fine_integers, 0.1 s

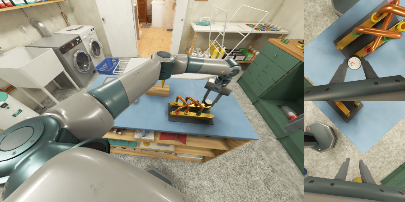R 569 -379 234, 0 0 -100, 86 -50 0, 36. L 688 -91 90, -1 0 -100, 9 100 0, 49. Base. Head 28 49. Camera 124 34 619, 57 31 -76, 48 -88 0
56879,-37928,23443,27231,15630,16,3607,68819,-9050,9012,-1445,-31332,57,4851,0,0,0,4956,8596

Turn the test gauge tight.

56919,-37941,23420,27232,15631,10,3607,69034,-8951,9007,-10490,-29616,-46,3868,12,-5,1,4951,8596
